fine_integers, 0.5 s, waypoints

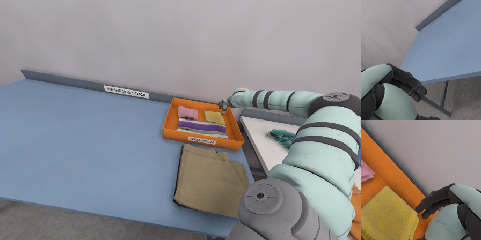R 459 -696 932, 12 -12 -98, 70 -70 17, 46, tips 12 10 105, 18 68 106, 3 69 105. L 500 401 1013, 18 0 -98, -98 1 -18, 36, tips 13 -15 105, 17 -63 105, 3 -63 105. Base. Head -40 29. Camera 173 -59 1308, 56 -57 -61, -63 -76 13
45904,-69578,93205,27514,11395,992,4613,1237,971,10455,1817,6827,10559,317,6863,10541,50033,40118,101309,-21185,21399,-1886,3553,1259,-1527,10455,1740,-6341,10534,339,-6337,10544,0,0,0,-7000,4982

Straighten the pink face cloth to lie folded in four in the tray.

45825,-69579,93375,27511,11393,996,4596,1246,971,10456,1813,6827,10557,322,6837,10485,49972,40114,101498,-21189,21399,-1909,3599,1266,-1502,10510,1734,-6373,10541,343,-6331,10547,11,2,4,-6986,4984
